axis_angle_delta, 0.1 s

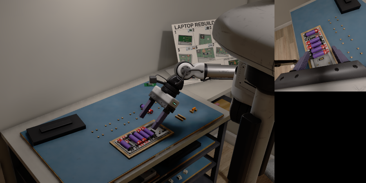R 583 111 72, 0 66 -75, 100 -1 -2, 76. Camera -206 634 732, 75 -45 -50, -51 -86 1

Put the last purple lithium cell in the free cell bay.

position: 1.7 -0.8 0.3; rotation: -0.21 0.04 -0.98 17.9; gripper: 8.4
